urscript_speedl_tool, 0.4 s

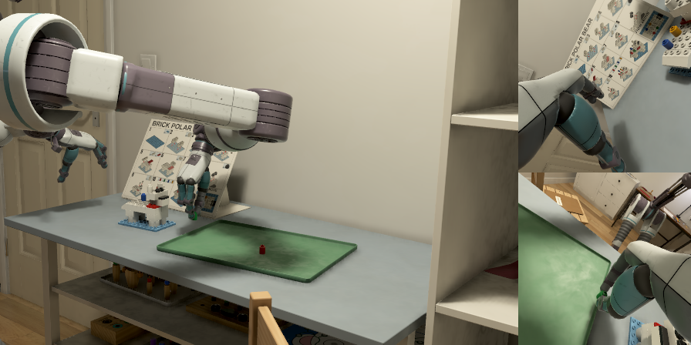R -171 490 1827, 1 100 1, -50 1 -87, 1, tips 21 43 153, 24 73 154, 9 54 82. L -540 425 2050, -11 88 47, -75 24 -62, 119, tips 22 14 152, 30 -130 154, 6 -130 154. Camera 567, 1 20 98, 100 -3 0

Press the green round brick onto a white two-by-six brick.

speedl(in_tool([-0.092, 0.000, -0.200, -0.02, -0.01, -0.16]), a=5) # right
rq_move(255) # right
set_thumb([0.002, 0.002, -0.001]) # right
set_index([0.000, 0.000, 0.000]) # right
set_middle([0.000, 0.003, -0.003]) # right
speedl(in_tool([0.000, 0.000, 0.000, 0.00, 0.00, 0.00]), a=5) # left
rq_move(0) # left
set_thumb([0.000, 0.000, 0.000]) # left
set_index([0.000, 0.000, 0.000]) # left
set_middle([0.000, 0.000, 0.000]) # left
